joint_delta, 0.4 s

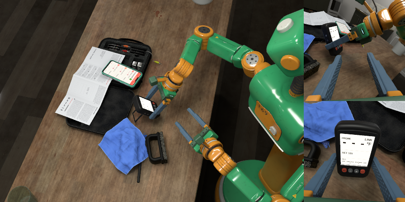R joints 71 73 -58 121 -117 84 55, 435 -285 963, 57 -10 -82, -19 -98 -1, 69. L joints 61 23 -63 104 -86 35 5, 362 -149 1032, 7 -98 -21, -84 -17 52, 53. Torso joints 756. Camera 672 398 2124, -19 -51 -84, -90 44 -7

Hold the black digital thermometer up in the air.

R495752539567714370265490 L454341448373416391525491
